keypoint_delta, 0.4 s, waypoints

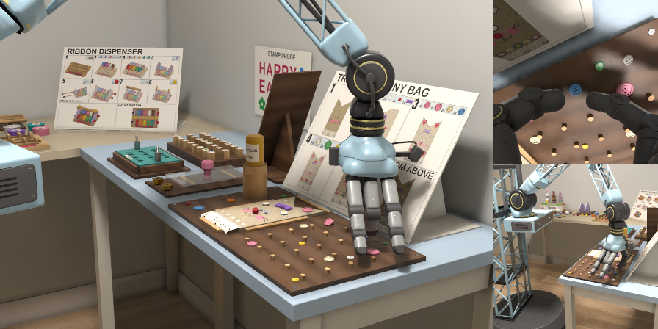R 210 407 1086, 0 100 -1, 4 -1 -100, 23, tips 0 -24 158, 30 125 157, 0 22 160, -30 122 160. Base. Camera 426, 0 26 97, 100 0 0

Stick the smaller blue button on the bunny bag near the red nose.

R500502500502500495501500504t500502500i500498502m500498500r500501499 B500500500
